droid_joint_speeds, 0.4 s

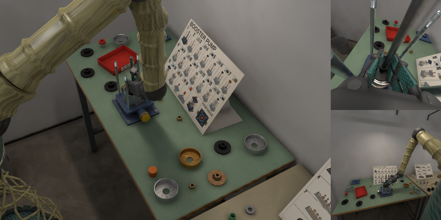R joints 131 28 -10 120 86 -46 9, 654 -273 133, 42 72 -56, 86 -51 0, 21. Torso joints 705. Base. Camera -225 -954 1112, 60 36 -71, 52 -86 0

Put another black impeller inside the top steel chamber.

[0.00, 0.00, 0.00, 0.00, 0.00, 0.00, 0.00, 0.68, 0.000, 0.000, 0.000, 0.000]
